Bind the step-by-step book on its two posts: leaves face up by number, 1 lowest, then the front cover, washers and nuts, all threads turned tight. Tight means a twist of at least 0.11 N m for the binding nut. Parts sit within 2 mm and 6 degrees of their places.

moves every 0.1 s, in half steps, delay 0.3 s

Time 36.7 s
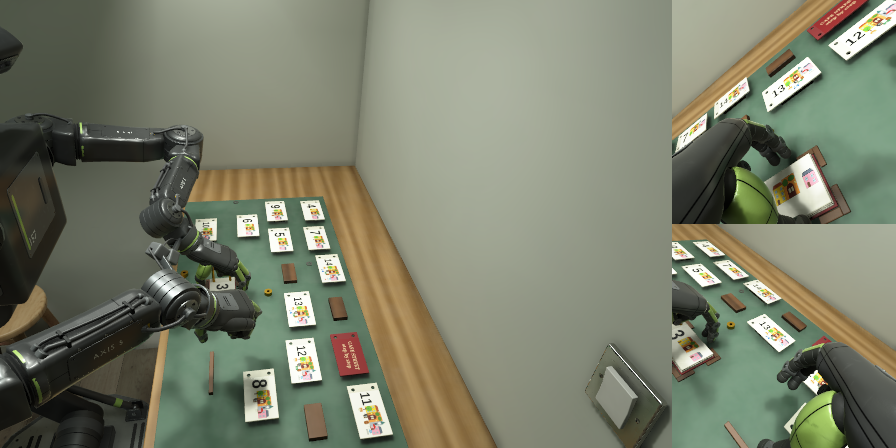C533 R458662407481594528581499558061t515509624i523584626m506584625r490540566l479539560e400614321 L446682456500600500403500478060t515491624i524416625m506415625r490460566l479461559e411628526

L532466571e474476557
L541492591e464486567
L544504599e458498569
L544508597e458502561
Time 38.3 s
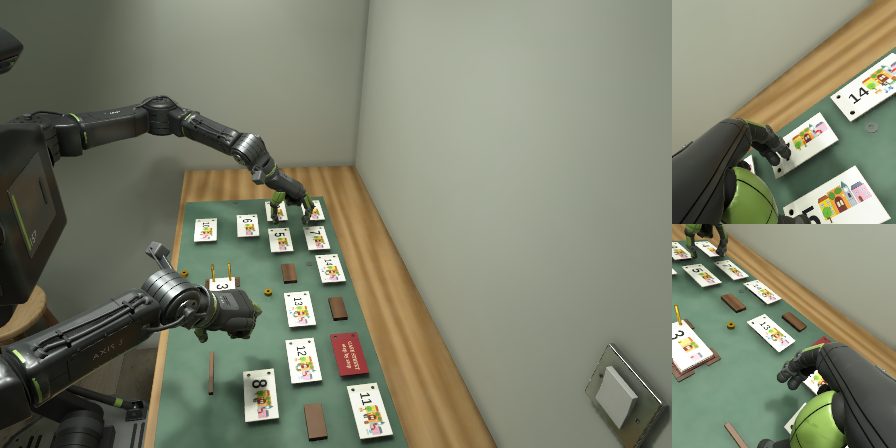C533 R458662407481594528581499558061t515509624i523584626m506584625r490540566l479539560e399614321 L481677528499600499402499480060t515491624i524416625m506415625r490460566l479461559e388623559

L539510584
L531514565
L514528536
L503524514
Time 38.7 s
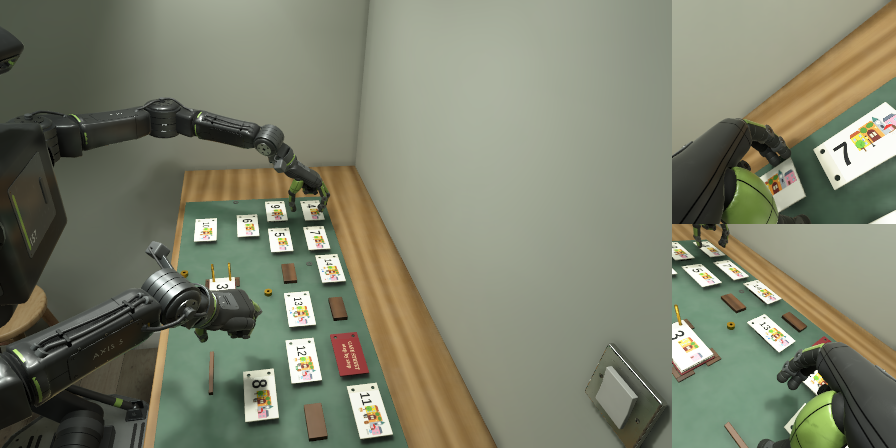C533 R458662407481594528581499558061t515509624i523584626m506584625r490540566l479539560e399614321 L491679548499600499402499481060t515491624i524416625m506415625r490460566l479461559e392624556

L499510504
hold
hold
L498498498
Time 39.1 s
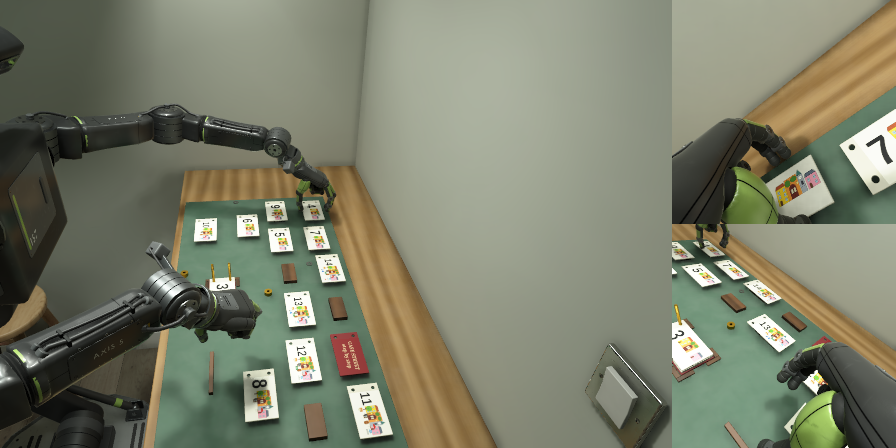C533 R458662407481594528581499558061t515509624i523584626m506584625r490540566l479539560e399614321 L493684553499600499402499481060t515491624i524416625m506415625r490460566l479461559e393626554

hold
hold
L498498498
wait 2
L498506498
L498512498
L498514500
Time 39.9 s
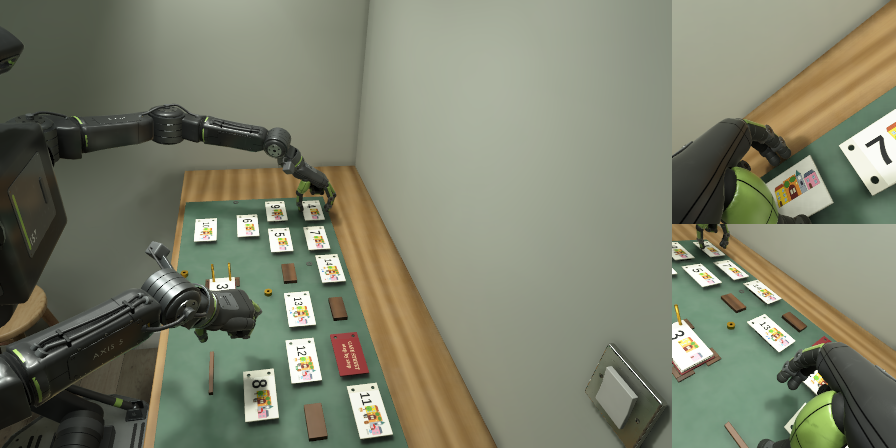C533 R458662407481594528581499558061t515509624i523584626m506584625r490540566l479539560e399614321 L493684553499600500402499480060t515491624i524416625m506415625r490460566l479461559e393627554

L498512500
hold
hold
hold
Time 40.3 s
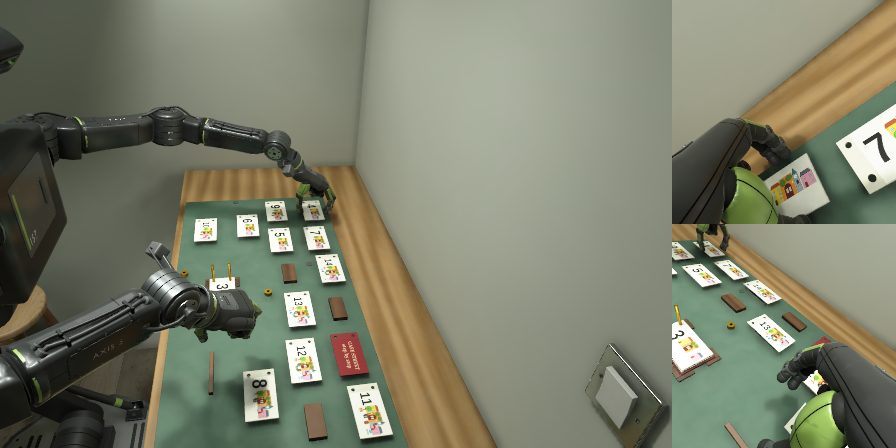C533 R458662407481594528581499558061t515509624i523584626m506584625r490540566l479539560e399614321 L493687552499600500402499481060t515491624i524416625m506415625r490460566l479461559e394628553

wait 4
Lt500488500i500512500m500512500
hold
Lt500489500i500511500m500511500
L496500501t501494499i500502499m500503499r500500499
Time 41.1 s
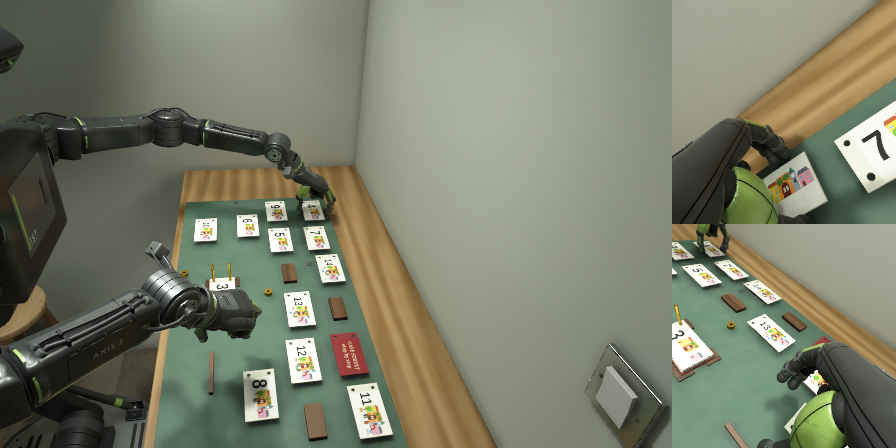C533 R458662407481594528581499558061t515509624i523584626m506584625r490540566l479539560e399614321 L493687552499600500402499480059t515490624i524416625m506416625r490460566l479461559e394628553

Lt501492498i500502499m500504498r500500497l500500498
R498498502 Lt501491498m500505498
Lt501490499i499503500r500500497l501500497
Lt501489499i499504500m500506499r500500497
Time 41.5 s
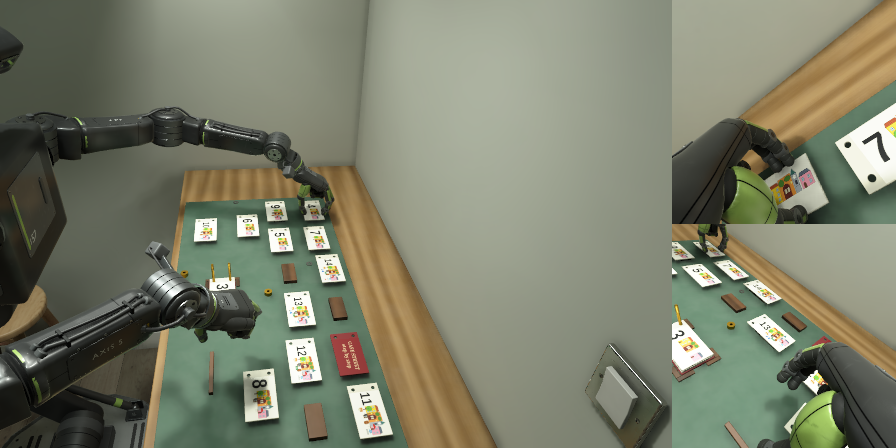C533 R458662407481594528581499558061t515509624i523584626m506584625r490540566l479539560e399614321 L493686552500600500402500481042t515482624i524426625m506424626r490460566l479461559e394628553

Lt501488498i499505499m500507498r500500497l501499498
Lt501487498r500500497l500500498
L498490500t501485497i499506499m500508498r500500497l500500498
L498472500
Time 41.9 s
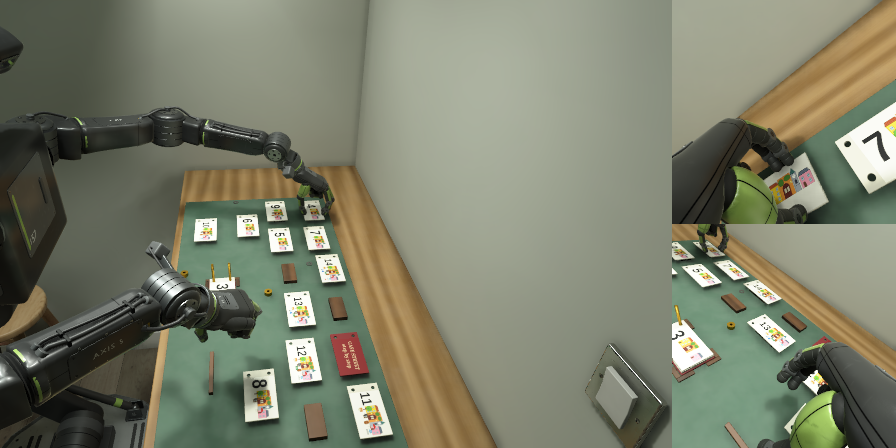C533 R458662407481594528581499558061t515509624i523584626m506584625r490540566l479539560e400614321 L493686552500600500402499481041t515481624i524426625m506424625r490460562l479461556e394628553

L494448493t502485497r500499498l500499498
L487432480
L479432460
L467452434r499499498l500499498e485474516
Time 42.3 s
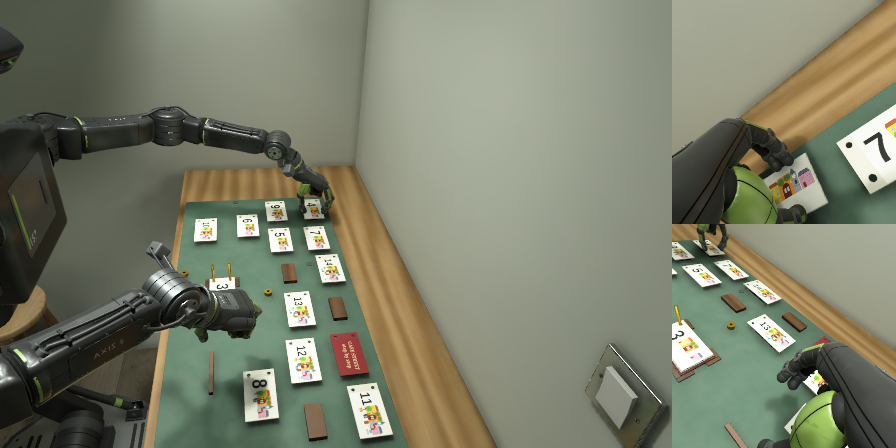C533 R458662407481594528581499558061t515509624i523584626m506584625r490540566l479539560e400614321 L493683553499600500402499480041t514481624i523426625m507424625r490460559l479461554e393626554

L457472417e483476516
L453488410498498500500
L453498408r500498499
L454498406
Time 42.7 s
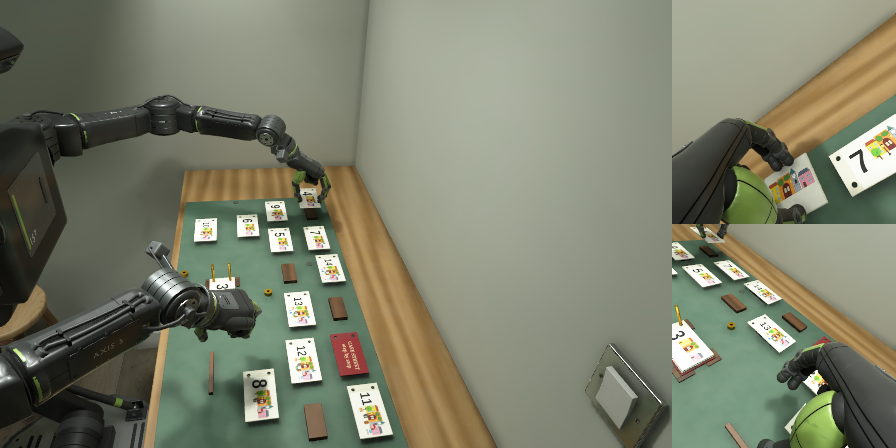C533 R458662407481594528581499558061t515509624i523584626m506584625r490540566l479539560e400614321 L487671541500600500402500480041t514481624i523426625m507423625r490459557l478459552e389620558

L452498406
L452498406500500500500
L452498406
L453500408e527494475
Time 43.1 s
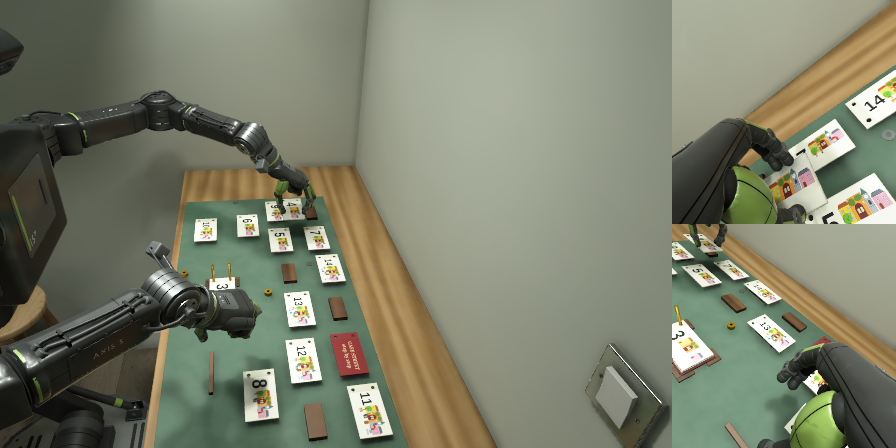C533 R458662407481594528581499558061t515509624i523584626m506584625r490540566l479539560e400614321 L476670518500600499402500479041t514481624i523426625m507423625r490457556l478459551e389619558

L452500406
L455498408500498500500
L455498410
L453498408
